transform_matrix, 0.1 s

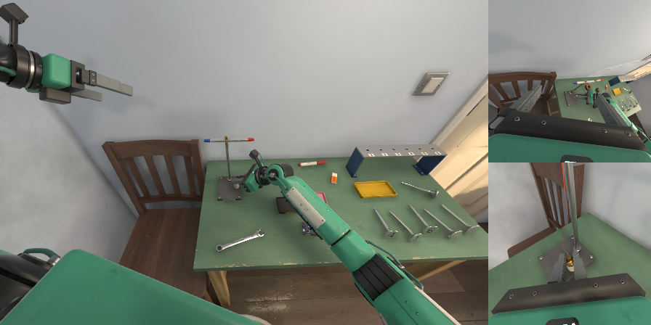R 611 217 59, 13 81 -58, 99 -15 1, 14. L 444 455 463, 76 -23 -61, -6 -96 28, 110. Camera 132 28 660, 68 22 -70, 31 -95 0
right matrix: 0.075 0.989 0.127 0.611 0.572 -0.147 0.807 0.217 0.817 0.012 -0.577 0.059; gripper: 0.014
left matrix: 0.650 -0.058 0.758 0.444 0.179 -0.958 -0.226 0.455 0.739 0.282 -0.612 0.463; gripper: 0.110

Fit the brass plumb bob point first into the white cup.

right matrix: 0.076 0.989 0.126 0.612 0.574 -0.147 0.806 0.217 0.815 0.011 -0.579 0.058; gripper: 0.033
left matrix: 0.649 -0.058 0.758 0.444 0.178 -0.958 -0.225 0.455 0.739 0.281 -0.612 0.463
